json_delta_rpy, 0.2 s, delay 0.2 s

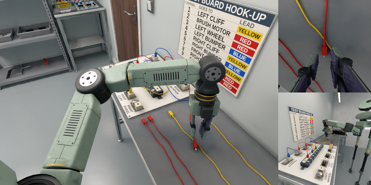R 717 -40 74, -13 -14 -98, 73 -69 0, 22. Base. Camera 337 -190 593, 46 59 -66, 77 -64 -4

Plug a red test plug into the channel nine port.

{"arm": {"position": {"x": 0.1, "y": 0.2, "z": -13.6}}}
